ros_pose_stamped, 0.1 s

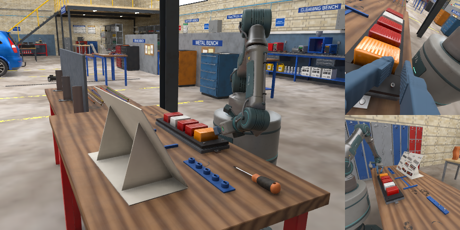R 318 180 939, -21 -88 -42, -98 16 15, 18. Base. Camera 1087 1058 1301, -50 -83 -25, -86 51 1
pose: {position: {x: 0.3184, y: 0.1795, z: 0.9389}, orientation: {x: 0.574, y: -0.615, z: 0.298, w: 0.451}}
gripper: {position: 0.0180}
base: {forward: 0.0000, left: 0.0000, turn_left: 0.000}

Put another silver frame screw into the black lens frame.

pose: {position: {x: 0.3306, y: 0.1472, z: 0.9750}, orientation: {x: 0.525, y: -0.695, z: 0.300, w: 0.389}}
base: {forward: 0.0000, left: 0.0001, turn_left: 0.000}
